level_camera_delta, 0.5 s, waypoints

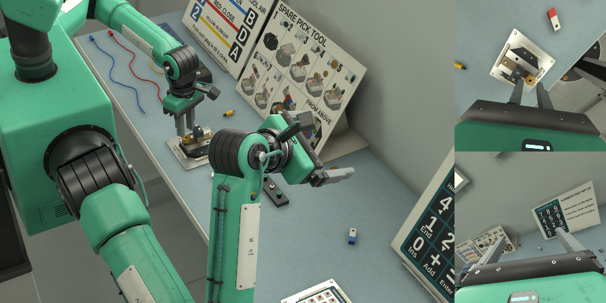R 151 765 933, 72 40 57, 46 34 -82, 110. L -137 1162 1497, -1 100 0, -61 0 -79, 28. Base. Camera 2125, -1 64 77, 100 2 0

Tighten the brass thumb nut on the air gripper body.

R500500500500500500500 L500509500500368499500 B500500500
